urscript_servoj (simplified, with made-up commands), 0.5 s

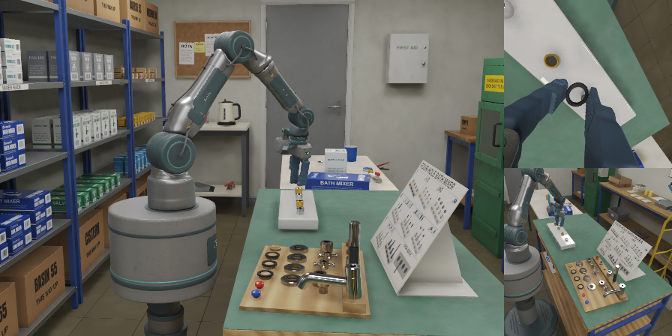R joints -38 30 105 11 44 -4, 431 356 125, -8 11 -99, -56 82 14, 35. Torso joints 175. Base. Camera 395 -1672 528, -6 98 -17, 100 6 0
servoj([-0.6635, 0.5267, 1.8368, 0.1947, 0.7749, -0.0744])
rq_move(157)
set_torso([0.175])
set_base([0.000, 0.000, 0.0000])

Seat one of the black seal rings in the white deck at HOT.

servoj([-0.7718, 0.6861, 1.5440, 0.1990, 0.8874, 0.0481])
rq_move(159)
set_base([0.000, 0.000, 0.0003])
